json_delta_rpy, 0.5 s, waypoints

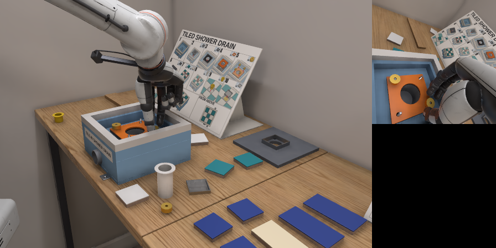R 387 -409 105, -1 0 -100, 98 -18 0, 27, tips 22 43 176, 34 90 178, 9 94 179, -14 57 94, -30 56 85. Base. Camera -486 -464 492, 91 -4 -41, -3 -100 1

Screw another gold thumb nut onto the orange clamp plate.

{"arm": {"position": {"x": -0.1, "y": -1.1, "z": -2.7}, "rotation": {"roll": 0.5, "pitch": -0.2, "yaw": 54.9}, "grip": 0.19, "thumb": {"thumb_x": 0.0, "thumb_y": -0.4, "thumb_z": 0.0}, "index": {"index_x": -0.1, "index_y": -0.2, "index_z": -0.1}, "middle": {"middle_x": 0.0, "middle_y": -3.2, "middle_z": -0.9}, "ring": {"ring_x": -0.1, "ring_y": 0.0, "ring_z": -0.1}, "little": {"little_x": 0.4, "little_y": 0.0, "little_z": 0.2}}}
